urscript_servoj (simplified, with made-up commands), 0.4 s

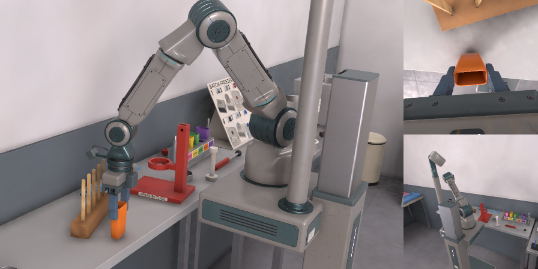R joints -73 37 -28 119 33 31 9, 344 331 79, 1 0 -100, 19 -98 0, 51. Torso joints 554. Base. Camera -437 1356 701, 45 -84 -30, -87 -49 7
servoj([-1.2698, 0.6533, -0.4933, 2.0811, 0.5792, 0.5376, 0.1640])
rq_move(136)
set_torso([0.554])
set_base([0.000, 0.000, 0.0000])

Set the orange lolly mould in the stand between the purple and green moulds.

servoj([-1.3223, 0.4824, -0.6015, 2.1063, 0.4262, 0.6669, 0.1940])
rq_move(143)
set_base([0.000, 0.000, -0.0003])
